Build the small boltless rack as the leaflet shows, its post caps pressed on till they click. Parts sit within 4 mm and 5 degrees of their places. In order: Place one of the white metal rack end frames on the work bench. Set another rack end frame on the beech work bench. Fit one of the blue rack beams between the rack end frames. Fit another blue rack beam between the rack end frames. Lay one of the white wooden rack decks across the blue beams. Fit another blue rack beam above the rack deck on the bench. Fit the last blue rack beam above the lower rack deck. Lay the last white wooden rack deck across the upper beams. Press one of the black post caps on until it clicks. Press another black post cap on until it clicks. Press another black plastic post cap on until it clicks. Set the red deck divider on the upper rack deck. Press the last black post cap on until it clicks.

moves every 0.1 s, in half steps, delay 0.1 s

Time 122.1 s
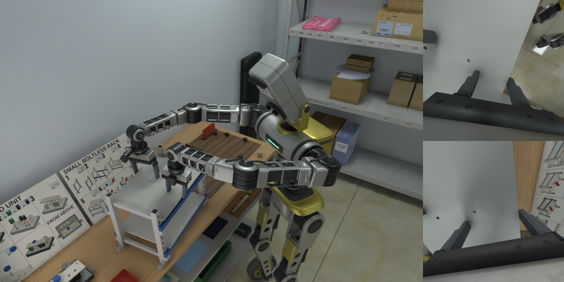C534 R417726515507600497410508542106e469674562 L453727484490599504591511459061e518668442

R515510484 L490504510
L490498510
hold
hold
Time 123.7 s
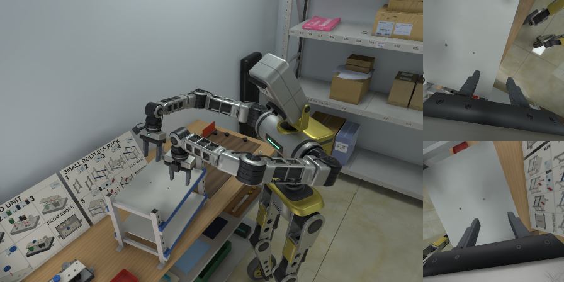C534 R426704521481594473419501558061e478669593 L458708483490599505591511460059e521658437

R540462517479516517500
R538462515479516517494
R532468512481514515500
R523478510488510510500
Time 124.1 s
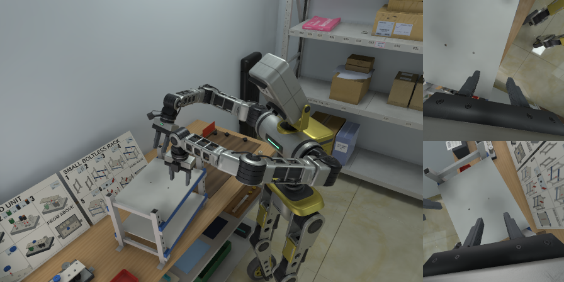C534 R435696525464585461427500568044e486671606 L458708483490599505591511460059e521658437

R511490506493506505500
hold
hold
hold
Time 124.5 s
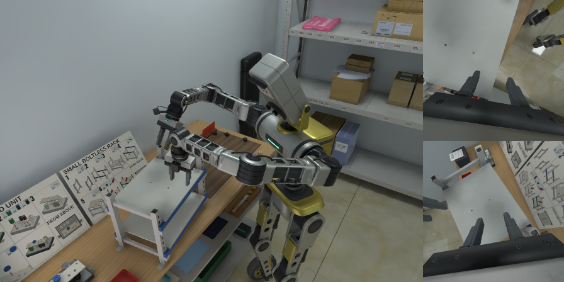C534 R436695525462583460428501570044e488671609 L458708483490599505591511460059e521658437

R500500500 B500500498
B500500493
B500500486
B500500479
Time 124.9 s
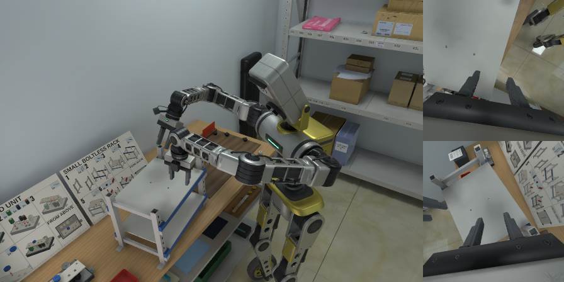C534 R436695528462584461430501571044e490671610 L457708485490599505590511458059e520658438

L500500502 B500500471
R500500502 B500500464
B500500458
L500500502 B500500452
